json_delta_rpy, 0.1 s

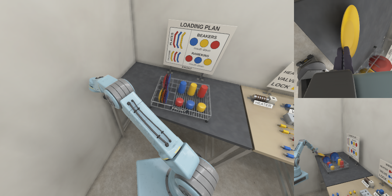R 681 358 73, 51 -34 -79, 64 -45 62, 3. Base. Camera 19 176 679, 67 -8 -73, -11 -99 0

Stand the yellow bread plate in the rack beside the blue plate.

{"arm": {"position": {"x": -9.7, "y": -12.6, "z": 16.6}, "rotation": {"roll": 2.2, "pitch": 0.1, "yaw": -1.8}, "grip": 0.00}}
